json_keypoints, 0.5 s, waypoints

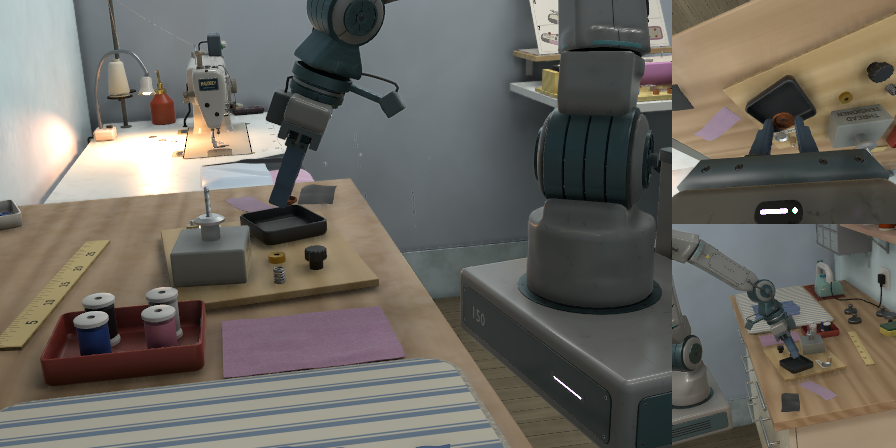R 397 -133 63, 36 -14 -92, 36 93 0, 30. Camera 609 788 310, -28 -91 -30, -95 30 -5
{"arm": {"points": [354.2, -116.1, 173.7, 387.7, -156.5, 62.9, 406.0, -109.7, 62.7]}}

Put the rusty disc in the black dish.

{"arm": {"points": [366.9, -118.1, 147.9, 401.2, -157.1, 37.0, 418.0, -111.7, 36.8]}}
